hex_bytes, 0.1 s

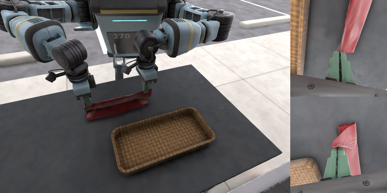R -213 432 381, 0 100 -2, -37 2 93, 1. L 10 434 462, 1 100 -2, -36 3 93, 2. Base. Camera 552, 1 72 69, 100 -2 0

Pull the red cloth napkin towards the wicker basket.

80E7428CA8247F7800FC080473D8CE800800800FD4800800800
